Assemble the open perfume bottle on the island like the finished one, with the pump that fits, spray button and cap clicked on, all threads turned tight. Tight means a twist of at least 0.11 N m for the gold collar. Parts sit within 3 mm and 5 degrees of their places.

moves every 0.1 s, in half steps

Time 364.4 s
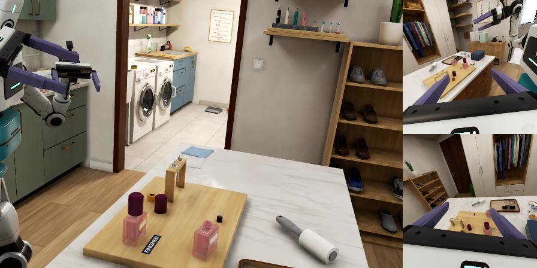C517 R428536477594529520508539408128e353580426 L397567586542527413410496456128e345618664

hold
B500500506
B500500521
R501500502 B500500539
B500500551
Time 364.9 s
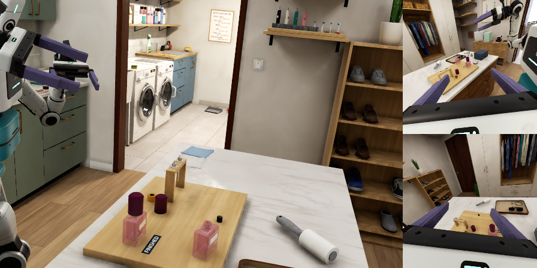C517 R434536486592529528515539409128e360580428 L395567593549527417414496449128e338618666

L499500502 B500500555
R500500502 B500500549
R500500500 L500500500 B500500535
B500500516
R500500496 L502500498
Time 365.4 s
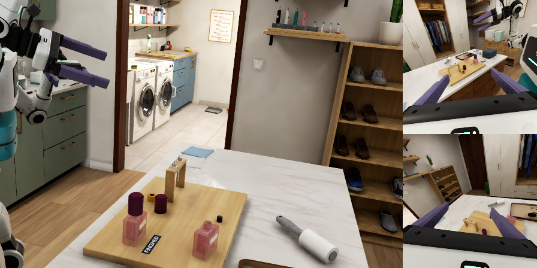C517 R443536503587529539527539412128e379580436 L389568603559527424422496438128e321618668

hold
hold
hold
R499486512504492496460
R500470524509480489460
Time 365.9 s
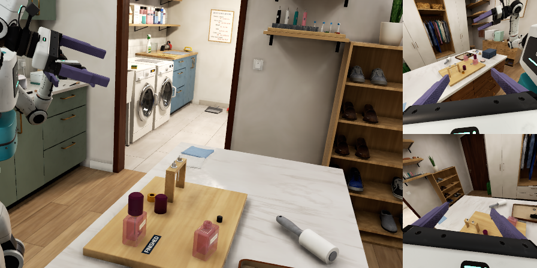C517 R442534504586526543531540414128e379581436 L389567603559527424421496438128e322618668

R500448542514466480460
R498430559518454474500
R498422560521446470500
R500422556523444468460
R505424546525446467460
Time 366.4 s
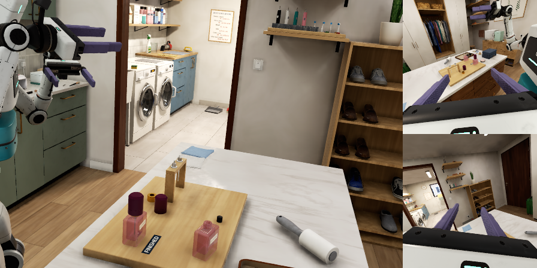C517 R442515518560496580574539446058e381585439 L389567603559527424421496438128e322618668

R511426533525448469476
R528426519529462473500
R549424505536482476500
R577428482541506484500
R599434460544522494500
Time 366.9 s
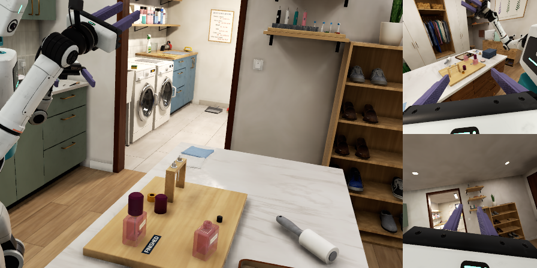C517 R456495519541460582590534471044e389583442 L389567603559527424422496438128e322618668

R607446445542526498500
R610456437542526498500
R614472434542528498500
R614488434540530500500
R612514439527530509500
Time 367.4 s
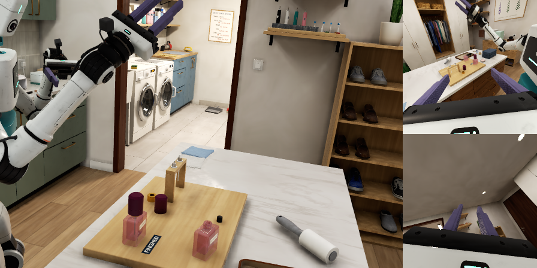C517 R486487502558435550582545464044e398586450 L390568603559527424422496438128e322618668

R607534445512530521500
R582542458502526522500
R557542468496520520500
R548542479494516521500
R544540478494516519500
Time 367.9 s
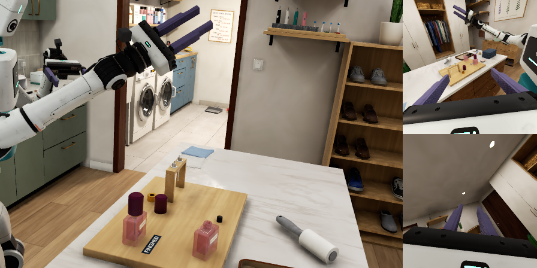C517 R505498493577447536563558449044e394570442 L389567603559527424421496438128e322618668

R546548473494516519500e484452483
R550560473494516523500e493470493 Le496498500
R552566477494516523500
R554570475492518525500
R567586469491524531500
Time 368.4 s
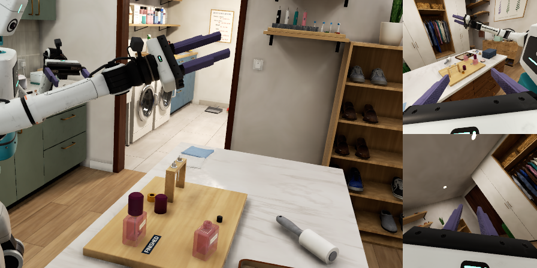C517 R519514485591467524541566437044e392561441 L389567603559527424421496438128e321618668

R577600462489528535500
R577610462488530539500
R564614461486528542500
R547618463484524544500
R527622465482518546500
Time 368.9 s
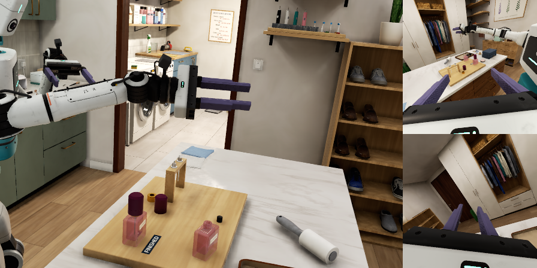C517 R536540476600500504502565424044e400558447 L389567603559527424421496438128e321618668

R509624469477506553500
R489624475474494559500
R472624481474488561500
R460626480474488559500
R454628479474488559500
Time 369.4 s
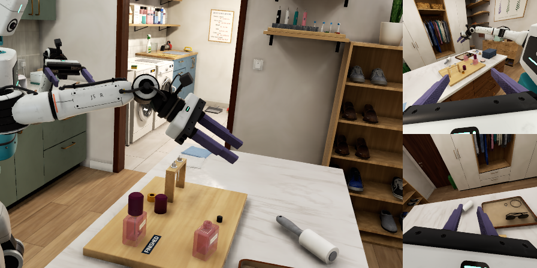C517 R530578468584555499476536410044e402556449 L389567603559527424421496438128e321618668

R451628477476488557500e520494520
R452626479477490553500e522494524
R458612478477492549500
R468590485478492546500
R479566492484494538500
